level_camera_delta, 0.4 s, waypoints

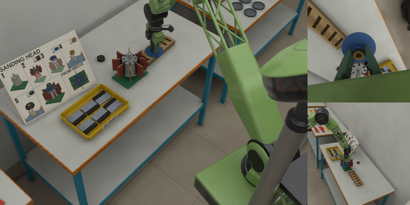R 40 1340 1512, 0 100 0, 43 0 -90, 33. Base. Camera 1506, 2 76 66, 100 -3 0

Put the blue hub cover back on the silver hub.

R408468484500447500490 B500500500
